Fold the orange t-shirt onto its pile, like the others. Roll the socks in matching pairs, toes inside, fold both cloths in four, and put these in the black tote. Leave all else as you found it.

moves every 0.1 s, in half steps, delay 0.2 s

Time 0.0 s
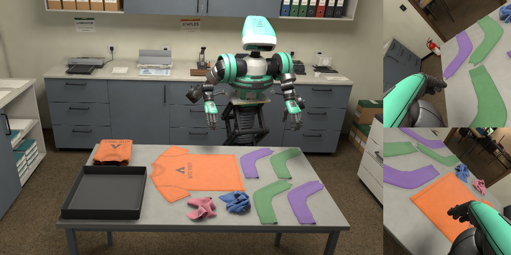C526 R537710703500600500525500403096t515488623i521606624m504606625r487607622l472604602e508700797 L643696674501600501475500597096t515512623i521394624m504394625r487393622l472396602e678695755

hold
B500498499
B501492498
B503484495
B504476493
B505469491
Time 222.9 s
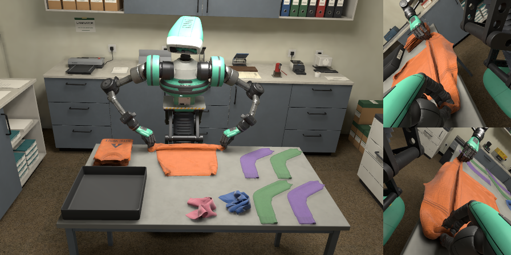C526 R439744692511599500599489496000t516547621i523561626m503561626r487552622l472554609e370677759 L560745698489599500599511504000t513450619i521441625m504437626r487447622l472444609e610682773

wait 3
L494492499
L486482497500498500500
L478472495
L471466494499500503500
L469464495
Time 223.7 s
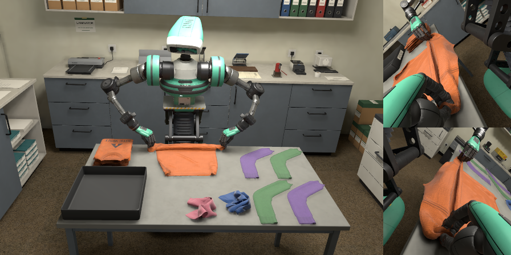C526 R439744692511599500599489496000t516547621i523561626m503560626r487552622l472554609e370677759 L558743697489599500599511505000t513450619i521441625m504438626r487447622l472444609e610682773

L466464495l500501500
L466464495501500502500
L466464495499500503500
L465466496499500503500
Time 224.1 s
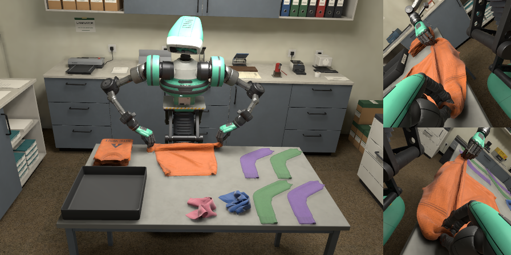C526 R439744692510599500599490496000t516547621i523561626m503559626r487552622l472554609e370677759 L551735696488599499599512504000t513450619i521441625m504439626r487447622l472445609e611681770

L465466496
L463464497501500497500
L462464495501500494500
L462462495500500493500m501510496
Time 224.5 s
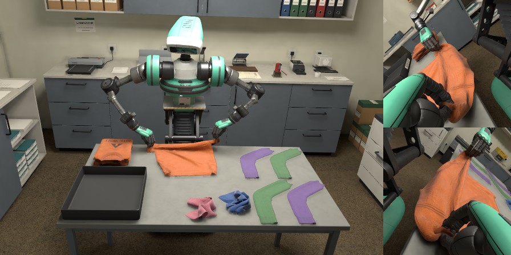C526 R439744692510599500599490496000t516547621i523561626m503559626r487552622l472554609e369677759 L544729695487599499599513504000t513450619i521441625m504440626r487447622l472445609e611682768

L460462496499500494500
L460464496500500493500
L459466495500500493500
L459472495500500493500
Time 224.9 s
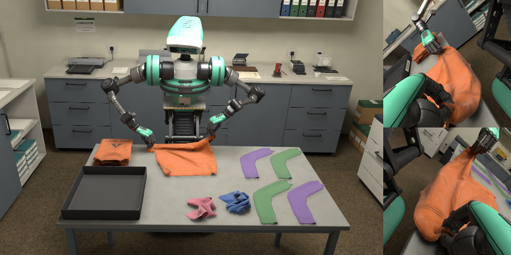C526 R439744692510599500599490496000t516547621i523561626m503559626r487552622l472554609e369677759 L536721694492600499600508504000t513450619i521442625m504440626r487447622l472445609e610683761

L458478497500500493500
L458486497500500493500
L458496497500500493500
L457508498500500493500
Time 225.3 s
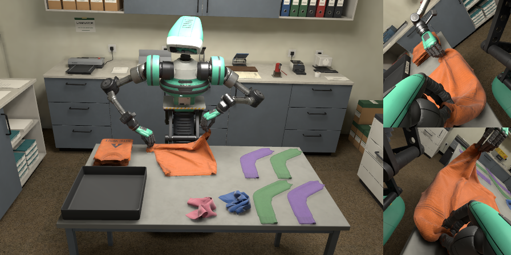C526 R439744692510599500599490496000t516547621i523561626m503559626r487552622l472554609e369677759 L528715693498600500600502504000t513450619i521442625m504440626r487447622l472445609e607687752

L457516498500500493500
L457522498499500491500
L457526498499500491500
L457530498500500493500
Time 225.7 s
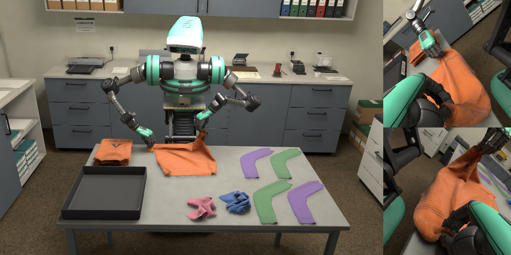C526 R439744692510599500599490496000t516547621i523561626m503559626r487552622l472554609e369677759 L518717693505600500600495505000t513450619i521442625m504440626r487447622l472445609e598693742

L458530497500500493500
L458530497500500493500
L460530499500500493500
L461530498499500494500
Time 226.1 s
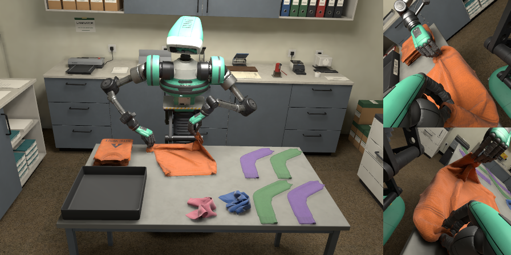C526 R439744692510599500599490496000t516547621i523561626m503559626r487552622l472554609e369677759 L509723692511599500599489504000t513450619i521442625m504440626r487447622l472445609e591698736

L463530497500498496500
L464530499501500497500
L464530499501500497500
L464532499500500496500
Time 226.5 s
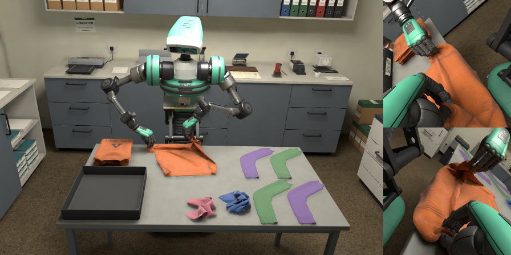C526 R439744692510599500599490496000t516547621i523561626m503559626r487552622l472554609e369677759 L502729692515599501599485505000t513450619i521442625m504440626r487447622l472445609e585701734

L463532501
L465532500499500498500
L467534499500500496500
L474528500
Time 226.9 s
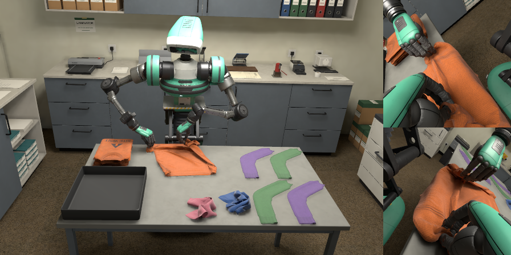C526 R439744692510599500599490496000t516547621i523561626m503559626r487552622l472554609e369677759 L494736692518598501598482505000t513450619i521442625m504440626r487447622l472445609e578704731

L482518502
L491508501
hold
hold
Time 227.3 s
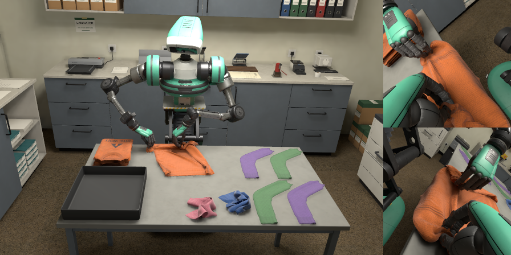C526 R439744692510599500599490496000t516547621i523561626m503559626r487552622l472554609e369677759 L488742692520598501598479505000t513450619i521442625m504440626r487447622l472445609e573706730

hold
hold
L512488500
L522474501499500503500
L533460501500500507500
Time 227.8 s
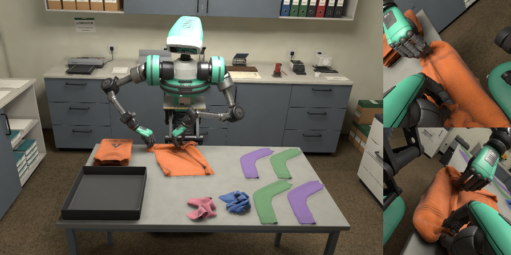C526 R439744692510599500599490496000t516547621i523561626m503559626r487552622l472554609e369677759 L488742692520598501598480505000t513450619i521442625m504440626r487447622l472445609e573706730

L543454502500500507500
L548454501500500507500
L549456500500500507500
L551460499500500507500
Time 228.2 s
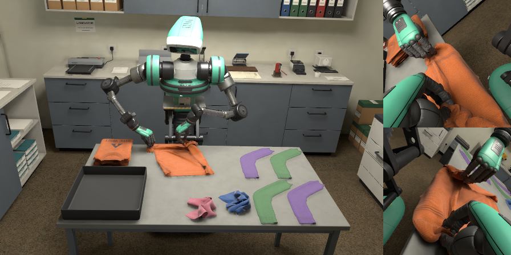C526 R439744692510599500599490496000t516547621i523561626m503559626r487552622l472554609e369677759 L494735692516599500599484505000t513450619i521442625m504440626r487447622l472445609e579703732

L552464501501500509500
L555470502501500509500
L557472500501500509500
L561474500499500510500
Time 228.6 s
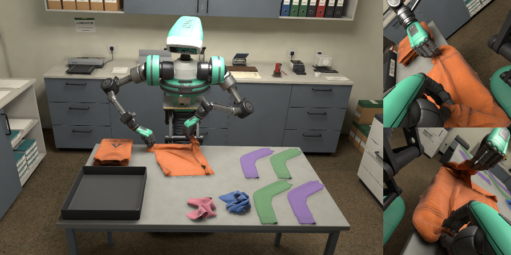C526 R439744692511599500599489496000t516547621i523561626m503559626r487552622l472554609e369677759 L506725692509600500599491505000t513450619i521442625m504440626r487447622l472445609e592698738

L563476499500500512500
L564480501500500512500e543468547
L564484501500500512500
L562492502499500510500
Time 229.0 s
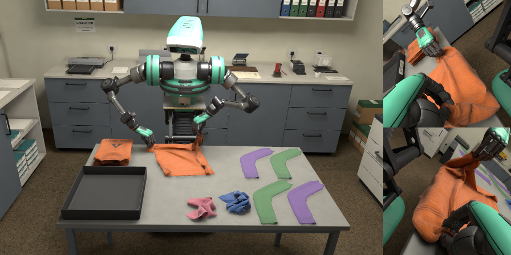C526 R439744692511599500599489496000t516547621i523561626m503559626r487552622l472554609e370677759 L518720692502600500600498505000t513450619i521442625m504440626r487447622l472445609e601692744

L559502501501500509500
L555516502500500507500
L553530503500500507500
L553542503500500504500t505484492
